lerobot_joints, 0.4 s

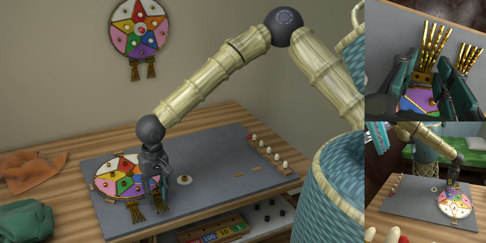R joints 124 1 58 102 -56 -58 94, 603 208 844, -1 0 -100, 22 98 0, 34. Torso joints 487. Camera -221 667 1626, 72 -49 -49, -58 -81 -3
{"j1.pos": 124.5, "j2.pos": 1.0, "j3.pos": 58.5, "j4.pos": 102.0, "j5.pos": -56.2, "j6.pos": -58.0, "j7.pos": 93.6, "grip.pos": 31, "t1.pos": 487.2}

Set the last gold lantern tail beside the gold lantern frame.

{"j1.pos": 123.9, "j2.pos": 0.9, "j3.pos": 57.8, "j4.pos": 100.6, "j5.pos": -56.1, "j6.pos": -58.0, "j7.pos": 92.3, "grip.pos": 29, "t1.pos": 487.2}
